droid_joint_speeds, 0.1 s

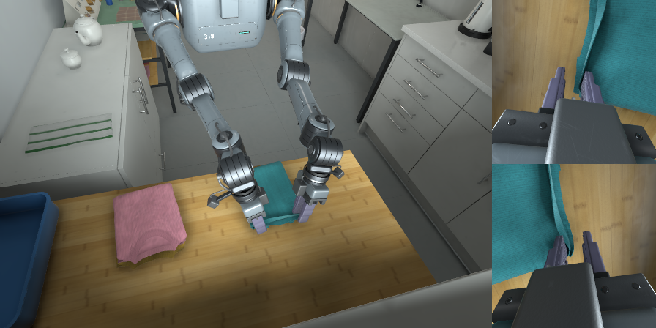R joints 59 -14 7 41 8 -83 -94, 753 -81 923, 27 24 -93, 96 0 28, 26. L joints 61 -15 4 37 -3 -80 -80, 753 44 923, 27 -24 -93, -96 0 -28, 26. Torso joints 388. Base. Camera 1063 -230 1600, -60 20 -77, 28 96 3

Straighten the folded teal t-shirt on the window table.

[0.02, 0.00, -0.05, 0.03, 0.01, -0.03, 0.02, 0.72, 0.00, 0.00, -0.02, 0.07, 0.00, -0.01, 0.01, 0.72, 0.001, 0.000, 0.000, 0.00]
